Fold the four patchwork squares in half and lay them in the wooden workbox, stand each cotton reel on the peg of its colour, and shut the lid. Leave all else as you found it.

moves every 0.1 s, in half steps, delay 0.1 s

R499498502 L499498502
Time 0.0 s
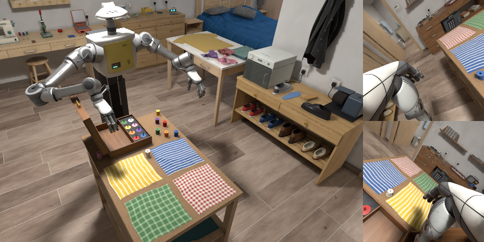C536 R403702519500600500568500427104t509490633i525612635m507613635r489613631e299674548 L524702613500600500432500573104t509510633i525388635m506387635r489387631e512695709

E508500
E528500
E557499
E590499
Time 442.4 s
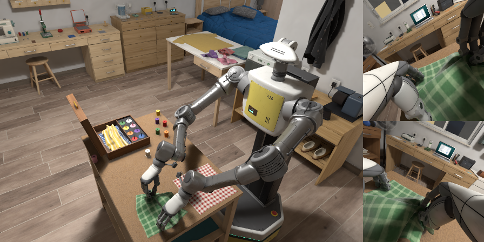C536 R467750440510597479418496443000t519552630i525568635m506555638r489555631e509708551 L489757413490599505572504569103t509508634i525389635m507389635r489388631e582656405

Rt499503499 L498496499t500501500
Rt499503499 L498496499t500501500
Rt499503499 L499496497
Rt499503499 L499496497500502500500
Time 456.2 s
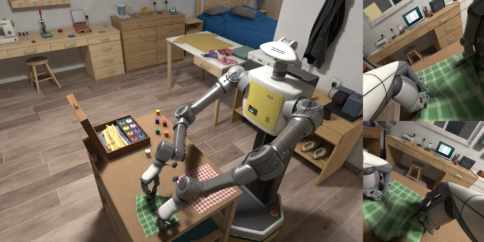C536 R467750440510597479418496443000t519552630i525568635m506555638r489555631e509707550 L483759409493599508578501562000t517458633i526447636m506437632r489445632e580658408

Rt499503499 Lt503471487
Rt499503499 Lt503471486r500502499
Rt499503499 L503504502t503471486
Rt499503499 Lt503471486
Rt499503499 Lt503471486
Rt499503499 Lt503471486
Rt499503499 Lt503471486
Rt499503499 Lt503471486
Rt499503499 L502498501t503471486
Rt499503499 Lt503471486
Rt499503499 Lt503471486
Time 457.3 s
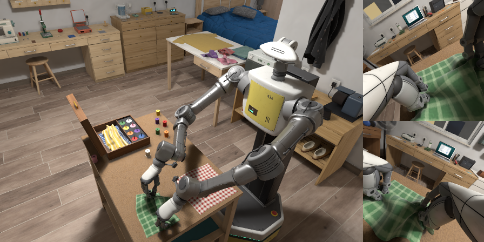C536 R467750440510597479418496443000t519552630i525568635m506555638r489555631e509707550 L483759409493599508578501562000t517458633i526446636m506438632r489446632e580658408

Rt499503499 Lt503471486
Rt499503499 Lt503471486
Rt499503499 L502498501t503471486
Rt499503499 Lt503471486
Rt499503499 Lt503471486
Rt499503499 Lt503471486
Rt499503499 Lt503473488i494519491m500499500r499500500
Rt499503499 L503502502t500489495i498503498m500492501r500490502
Rt499503499 Lt497514501i501480502m501483503r500475501
Rt499503499 Lt495528502i500469500m501480503r501470501
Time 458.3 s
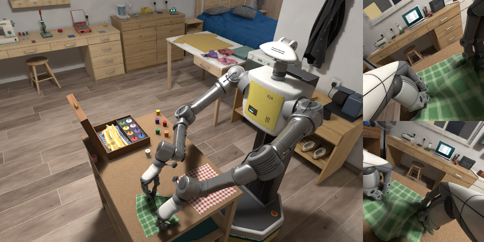C536 R467750440510597479418496443000t519552630i525568635m506555638r489555631e509707551 L483759409493599508578501562000t517457633i526446636m506437632r488446632e580658407

R502500501500498500500t499503499 L502498501t495531502i500473500m500484502r500476500
Rt499503499 L502496501t497521500i498478497m500488501r500487498
R502498501498496499500t499503499 L502494501t498512498i499491498m500491500r500493498
R502498501t499503499 L500492500t499507499i499497500r500497499
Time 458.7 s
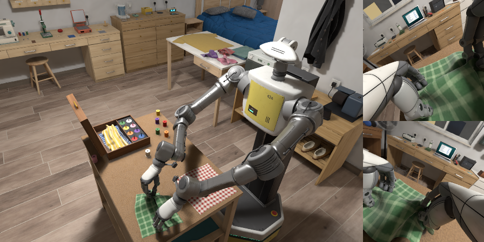C536 R467750440510597480418496443000t519552630i525568635m506555638r489555631e509707551 L483758409493599508578501562053t513485634i525415636m506416635r489415632e580657407

R501498503499496502500t499503499 L500492500498500499500t500499500i500502501m500499500
Rt499503499 L500492500t501496501m500502500
R502500501500496500500t499503499 L500492500500502500500t501495501m500503500
R502500501500494500500t499503499
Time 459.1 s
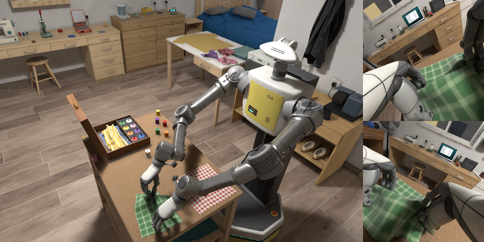C536 R467750440510597479420495440000t519552630i525568635m506555638r489555631e509707551 L483757409493599508578501562060t512488634i525413635m506411635r489412631e579656408

R502500501500494500500t499503499 L500496500
R502500501500494500500t499503499 L498496499
R502500501500494500500t499503499 L498496499
R501500503502494501500t499503499 L498496499500502500500
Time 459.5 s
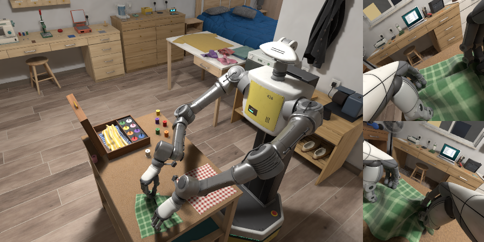C536 R467751440511597480422496438000t519552630i525568635m506555638r489555631e508706552 L482757409493599508579501561056t513486634i525413635m506413635r489412631e579656408

R502500501502494501500t499503499 L498496499
R500500500500494500500t499503499 L498496499
R500500500500494500500t499503499 L497498498
R502500501500494500500t499503499 L497498498500502500500
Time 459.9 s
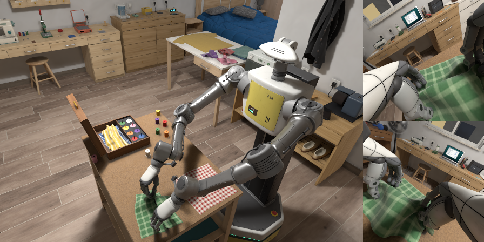C536 R467751440511597481425496434000t519552630i525568635m506555638r489555631e508706552 L481756408493599508579500561056t513486634i525413635m506413635r489412631e579656408

R502502501t499503499 L498498499
R502500501501496503500t499503499 L498496499
R502500501501496503500t499503499 L498498499
Rt499503499
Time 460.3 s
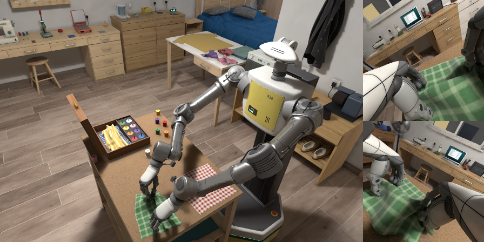C536 R467752440512598482428496431000t519552630i525568635m506555638r489555631e507705552 L480756407493599508580500560056t513486634i525413635m506413635r489412631e578656409

R502500501500498500500t499503499 L502498501
Rt499503499
Rt499503499
Rt499503499
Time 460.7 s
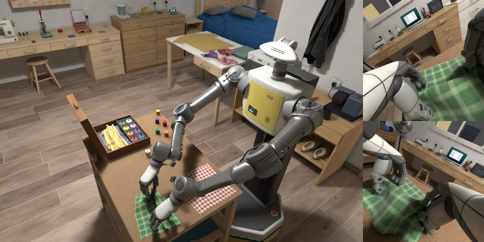C536 R467752440511598482429495430000t519552630i525568635m506555638r489555631e507705552 L480756407494599508580500560056t513486634i525413635m506413635r489412631e578656409

Rt499503499
Rt499503499 L502498501500502500500t500498500i500502500m500502500r500502500
Rt499503499 L503496499t500499500i500501500m500501500r500505500
Rt499503499 L503494499501500498500t501489499i500506500m500503500r500506500
Rt499503499 L502492501503500495500t500499500i500502500m500502500r500501500
Rt499503499 L502490501504502493500t500496500i500503500r500501500
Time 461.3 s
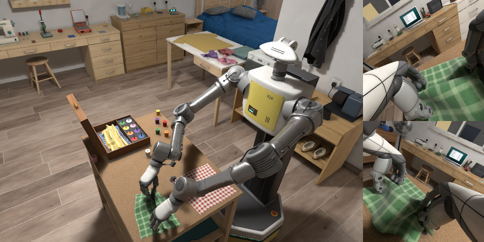C536 R467752439512598482429495430000t519552630i525568635m506555638r489555631e507705552 L480756407494599509580499560048t514480634i525417635m506415635r489417631e578656409

Rt499503499 L501488498504502493500t500502500i500499500m500501500r500499500
Rt499503499 L501488498506502492500
Rt499503499 L501486498508502488500e480494520
Rt499503499 L502490501508502488500
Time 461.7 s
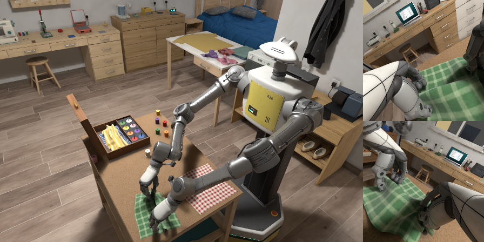C536 R467752440512598482429495430000t519552630i525568635m506555638r489555631e507705552 L480754407499599513581493558048t513481634i525417635m506416635r489416631e576652411

Rt499503499 L502494501508502488500
Rt499503499 L502496501508502488500
Rt499503499 L502496501507502486500
Rt499503499 L502498501507502486500e481526526
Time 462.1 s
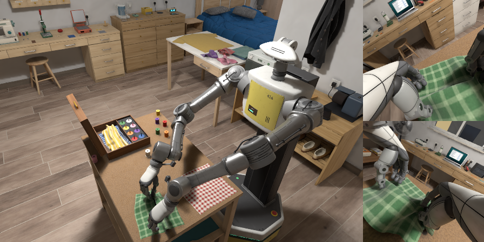C536 R467752440512598482429495430000t519552630i525568635m506555638r489555631e507705552 L480753407509598520581481556048t513481634i525417635m506417635r489416631e573651414

Rt499503499 L502498501509502487500
Rt499503499 L502498504508502488500
Rt499503499 L503500502508502488500
Rt499503499 L503498502508502488500
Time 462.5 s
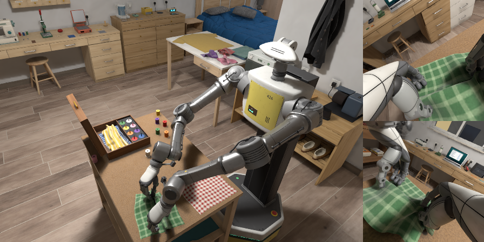C536 R467752440512598482429495430000t519552630i525568635m506555638r489555631e507705552 L480753407519595525579470553049t513481634i525417635m506417635r489416631e570655418

Rt499503499 L503500502508502488500
Rt499503499 L504498501505500489500
Rt499503499 L505500503504500493500
Rt499503499 L505498503502500497500
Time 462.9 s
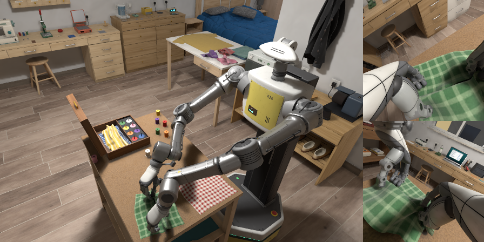C536 R467752440512598482429495430000t519552630i525568635m506555638r489555631e507705552 L480754407527592530577461551049t513481634i525417635m506417635r489416631e568662423

Rt499503499
Rt499503499
Rt499503499
Rt499503499
Rt499503499
Rt499503499 Li500501500
Rt499503499 L506498502t501496500i500504500m500504500r500504500
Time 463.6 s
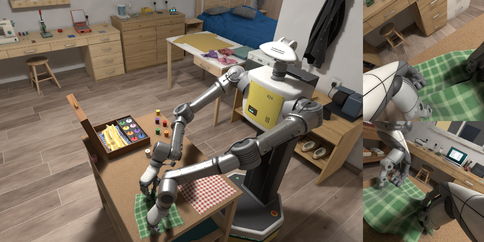C536 R467752440512598482429495430000t519552630i525568635m506555638r489555631e507705552 L480754407528591531576460550048t513481634i525417635m506417635r489416631e567664425

Rt499503499 L503502499t501495500i500505500m500505500
Rt499503499 L500506500500502500500i500505500r500505500
Rt499503499 L502506501t501496500i500505500m500505500r500504500
Rt499503499 L503504507i500505500m500505500r500504500e486544546
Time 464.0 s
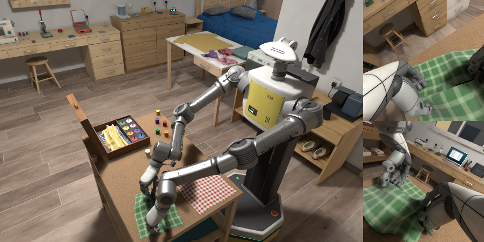C536 R467752440512598482429495430000t519552630i525568635m506555638r489555631e507705552 L479755406528591531577460550039t514477634i525422635m506421635r489421631e565668429

Rt499503499 L508502506t501497500i500505500r500504500e495544530
Rt499503499 L513500502t501497500i500505500m500505500r500504500e500534514
Rt499503499 L513498499500498500500t501497500i500505500m500505500r500504500e504514505
Rt499503499 Lt501497500i500505500r500504500
